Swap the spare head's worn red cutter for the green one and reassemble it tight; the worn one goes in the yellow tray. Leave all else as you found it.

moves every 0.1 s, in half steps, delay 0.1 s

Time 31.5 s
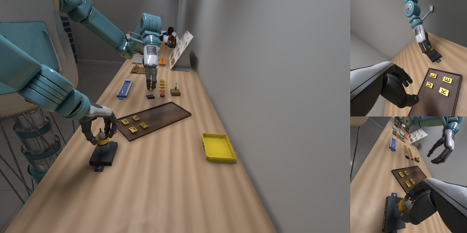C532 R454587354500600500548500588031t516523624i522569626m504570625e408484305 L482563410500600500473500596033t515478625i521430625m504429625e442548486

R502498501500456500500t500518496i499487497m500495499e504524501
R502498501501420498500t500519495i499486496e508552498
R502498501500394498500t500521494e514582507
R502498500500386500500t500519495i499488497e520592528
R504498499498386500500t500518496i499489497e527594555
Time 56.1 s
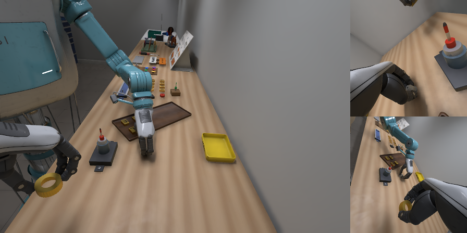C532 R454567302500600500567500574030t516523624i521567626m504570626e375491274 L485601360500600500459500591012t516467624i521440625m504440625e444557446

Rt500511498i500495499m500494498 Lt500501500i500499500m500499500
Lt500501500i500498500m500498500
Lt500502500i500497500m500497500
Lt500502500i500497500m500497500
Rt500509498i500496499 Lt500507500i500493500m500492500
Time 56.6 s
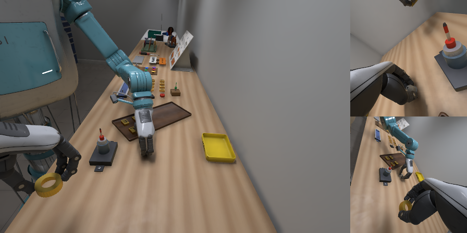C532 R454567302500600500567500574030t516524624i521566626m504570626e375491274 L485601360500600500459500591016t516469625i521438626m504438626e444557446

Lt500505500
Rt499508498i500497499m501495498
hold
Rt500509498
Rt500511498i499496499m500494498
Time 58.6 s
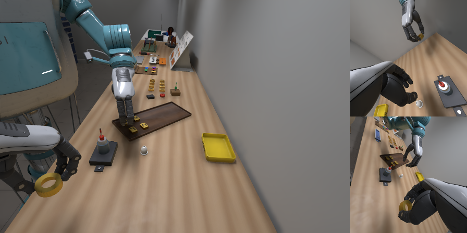C532 R454567302500600500567500574029t516524624i521566625m504570626e375491274 L469569357500600500459500591022t516470623i521433625m504432625e448553443

L437524489t500503500i500501500m500501500
L463544493
L484554496i500497501
L496554499t500503501
L500546502
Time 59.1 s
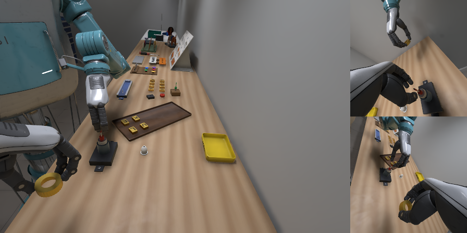C532 R454567302500600500567500574029t516524624i521566625m504570626e375491274 L455576355500600500459500591023t515472624i521434625m504433625e442559442

L500534502t500496500i500505500m500505500
L500526500t500496500
L500516500t500496500i500505500m500505500
Lt500497500i500505500m500505500
Lt500497500i500505500m500505500
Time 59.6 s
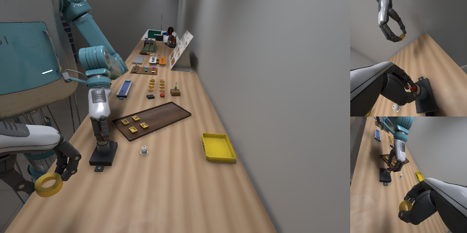C532 R454567302500600500567500574029t516524624i521566625m504570626e375490274 L455585355500600500459500591016t515469624i521438625m504438625e439561445

L500500500t500497500i500500499m500505500
Lt500497500i500499499
Lt499496500m500502500
hold
Lt500499500i500501500
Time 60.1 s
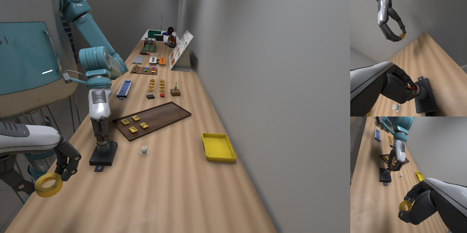C532 R454567302500600500567500574029t516524624i521566625m504570626e375491274 L455585355500600500459500591009t516465624i521439625m504444625e439561445

Lt501495498i500505499m500503499
Lt501491497i499508498m500504498
Lt501490497
Lt501491497i499507498
hold
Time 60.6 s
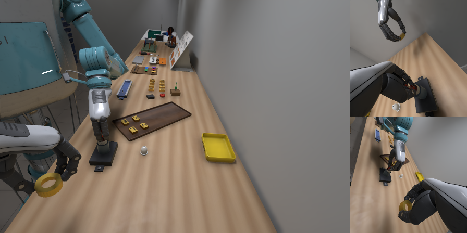C532 R454567302500600500567500574029t516524624i521566625m504570626e375491274 L455585355500600500459500591004t515462624i521440625m504447624e439561445

Li500508498m500502500
hold
hold
L500488500
L500476500t501491497i499509497
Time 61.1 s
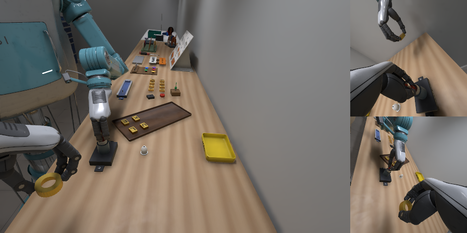C532 R454567302500600500567500574029t516524624i521566625m504570626e375490274 L455585355500600500459500591003t515462623i522440625m504447624e439561445

L500466500
Rt501514497m501492497 L500458500
L504446501
L511440501498498500500
L531454507492490502500
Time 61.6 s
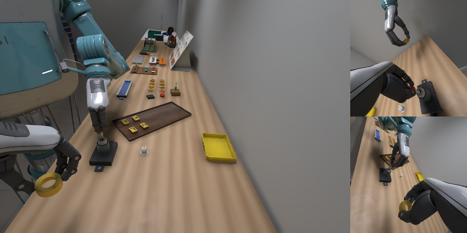C532 R454567302500600500567500574029t516524624i521566625m504570625e375491274 L455576355500600500459500591003t515462623i521440625m504448624e442559442

L551476512484478502500
L567494518480470503500
L575502520478468504500
L579506519478468504500
L579506519478468502500
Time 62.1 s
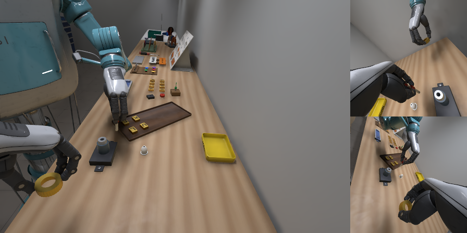C532 R454567302500600500567500574029t516524624i521566625m504570625e375491274 L469569357499599487442510581003t515462623i521440625m504448624e443558446

L577506519478466502500e492508525
L578506521478466504500
L579506519478468504500
L577506517478468502500
L577506517478466502500
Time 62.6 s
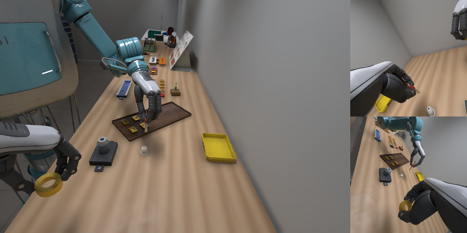C532 R454567302500600500567500574029t516524624i521566625m504570625e375491274 L490571362502595467421522557003t515462623i521440625m504448624e441560452

L577506519478466504500
L577508519478468504500
L577508517480468501500
L574506516480466501500
L575506518478466504500
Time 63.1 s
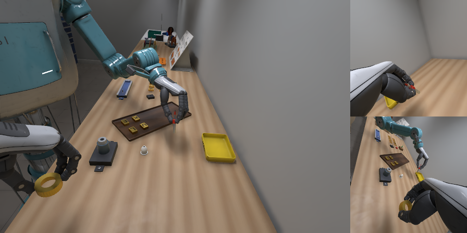C532 R454567302500600500567500574029t516524624i521566625m504570625e375491274 L510572366512587452408527527003t515462623i521440625m504448624e438562449

L575506518478468504500e510492483
L577506517478466502500e517486485
L579504517478466502500e523482484
L576506515478466502500e524478481
L574508516478468504500e528474480
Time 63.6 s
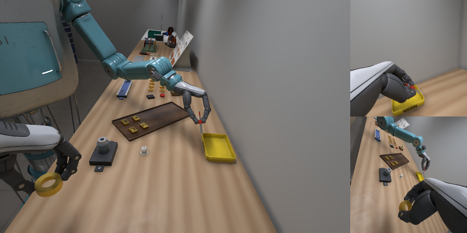C532 R454567302500600500567500574029t516524624i521566625m504570625e375491274 L531573370525576441404526493003t515462623i521440625m504448624e441560444

L570512515480468503500t500492498i499510497e527474477
L557526512484474502500e517480471
L539540508490482501500
L519552503494490500500t501490497
L507556502
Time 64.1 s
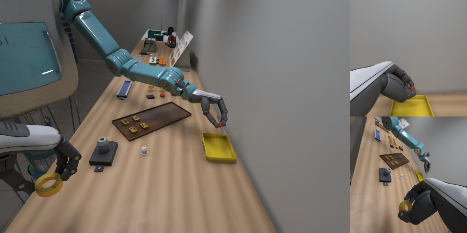C532 R454567302500600500567500574029t516524624i521566625m504570625e375491274 L547579373538567437408521466003t514463624i521441625m504448624e447554437

L500544500500500500500
L500526500
L500510500
hold
hold
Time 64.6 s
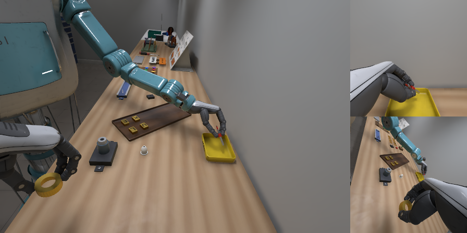C532 R454567302500600500567500574029t516524624i521566625m504570625e375491274 L548588373539567437409520465003t514462624i521441626m504448624e446554434

L500508502t502491497
L502518501
L504528501m500500501
L504532501
L502528501
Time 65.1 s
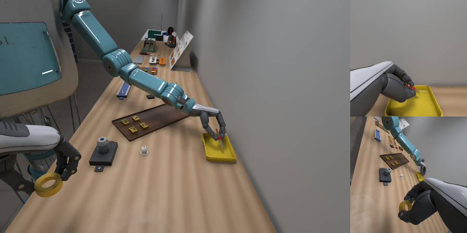C532 R454567302500600500567500574029t516524624i521566625m504570625e375491274 L549592374539567437409520465003t515462624i521441626m504447625e446553433

L500520502t501492498
L500516500t501493498i500508497
L500512498t501495499i500506498
L500506498t500498499i500502499
Lt500500499i499499500m500499500
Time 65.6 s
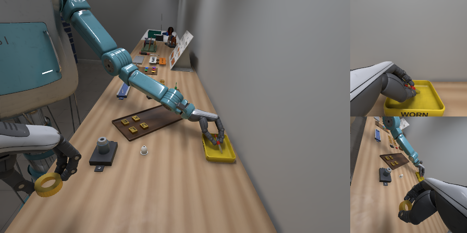C532 R454567302500600500567500574029t516524624i521566625m504570625e375491274 L549597373539567437409520465004t514463624i522441625m504447625e447551429

L500500502t500501500i499498500m500498500
Lt500502500i500498500m500497500
Lt500502500i500498500m500497500
Lt500505500i500495500m500493500
Lt501506500i500494500m500490500
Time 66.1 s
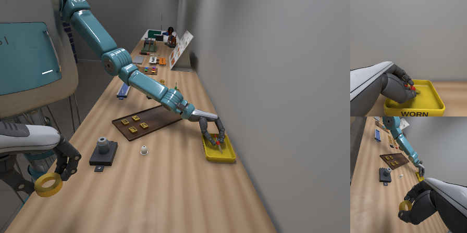C532 R454567302500600500567500574029t516524624i521566625m504570625e375491274 L549597374539567437409520465009t514465624i521438626m504444625e447551429

Li500497500m500491500
hold
Lt500502500i500501500
Li500501500
hold
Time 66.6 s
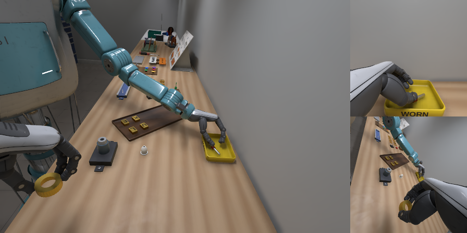C532 R454567302500600500567500574029t516524624i521566625m504570625e375491274 L549597374539567437409520465022t515471624i521434626m504435625e447551429

hold
hold
hold
hold
L500498500t500501500m500499500
Rt499515496i499495499 L500488502i500499500
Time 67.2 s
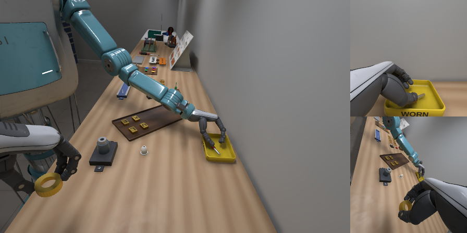C532 R454567302500600500567500574029t516524624i521566625m504570625e375491274 L549597374539567437409520465022t515472624i521434626m504435625e447551429

L499476504
L496456507t500501500m500499500
L492436510
L491424515e498514548
L489426521e501510551
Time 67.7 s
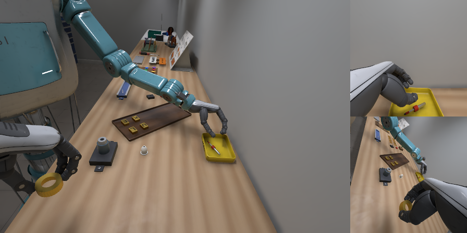C532 R454567302500600500567500574029t515524624i521566625m504570625e375491274 L548586376540567437409521464025t515473624i521434626m504433625e446554435

L483440546508506500500
L475456571515514502500
L470476590522520505500
L466490600524522504500
L467496604524522504500
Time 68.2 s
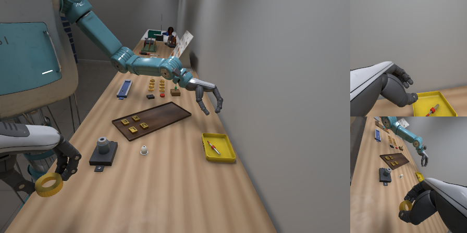C532 R454567302500600500567500574029t515524624i521567625m504570625e375491274 L542574392532575442405522476025t515473624i521434626m504433625e446556456

L467496606524522504500
L467496606524520504500
L467496606524520506500e489442610
L467494604524522506500e488432604
L467494604522522505500e482426598
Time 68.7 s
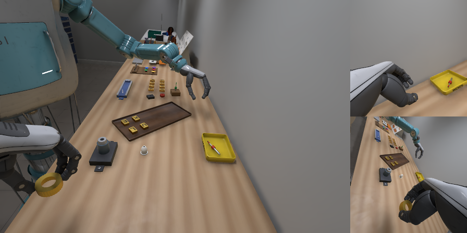C532 R454567302500600501567500574029t515524624i521567625m504570625e375491274 L532574419519587455402521499025t515473624i521434626m504433625e444547485

Rt501514497 L467496604522520505500e477422588
L467496604524520504500
L467496604524520504500
L466496602524520504500
L466496602524520506500
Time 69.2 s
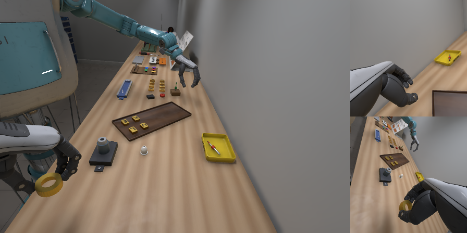C532 R454567302500600500567500574029t516524624i521567625m504570625e375491274 L523573447509595472404516521025t515473624i521434626m504433625e438526508

L464496602524522506500
L464498602524522506500
L466498600524520504500
L468498593522518505500
L473500581519516503500
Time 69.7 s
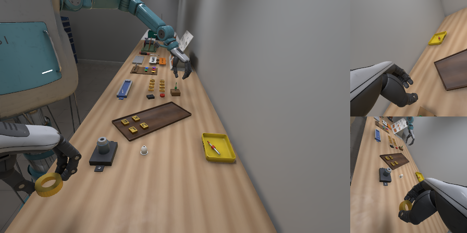C532 R454567302500600500567500574029t516524624i521567625m504570625e375491274 L514573474502600492409505541025t515473624i521434626m504433625e434495516

L481518554513512503500
L489536530
R500500500 L495538512
L499524502
L500512498
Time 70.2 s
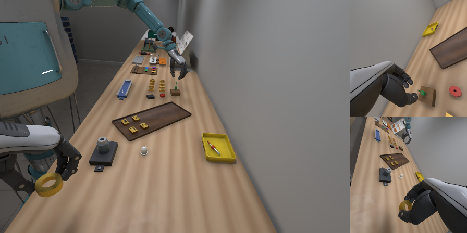C532 R454567302500600500567500574029t516524624i521567625m504570625e375491274 L510579485500600500412500548025t515473624i521434626m504433625e433491516

hold
hold
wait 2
L502510500
L502522500
L502536500
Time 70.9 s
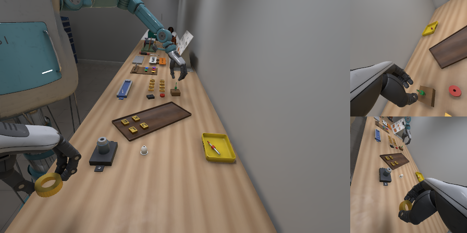C532 R454567302500600500567500574029t516524624i521567625m504570625e375490274 L510581484500600500412500548025t515473624i521434626m504433625e433493517

L501544498
L500542498
L500536500t500498500i500503500m500503500
L500526500t500496500i500506500m500505500
L500518500m500505500
